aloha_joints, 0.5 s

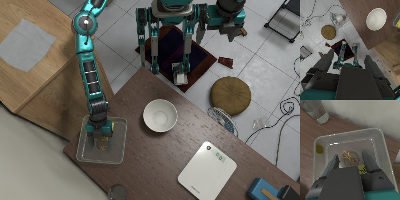R joints 80 35 -117 45 -92 26 -149, 688 -389 41, 60 -8 -80, -14 -99 0, 70. L joints 132 17 -109 82 -50 92 -121, 438 51 408, 0 0 -100, 0 -100 0, 94. Torso joints 192. Camera 850 -195 1024, -33 3 -94, 9 100 0
[2.305, 0.294, -1.897, 1.435, -0.873, 1.603, -2.106, 1.00, 1.391, 0.609, -2.048, 0.782, -1.602, 0.459, -2.606, 0.75, 0.192]

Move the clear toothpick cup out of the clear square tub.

[2.305, 0.293, -1.897, 1.434, -0.873, 1.603, -2.106, 1.00, 1.380, 0.603, -2.041, 0.765, -1.592, 0.455, -2.622, 0.53, 0.192]
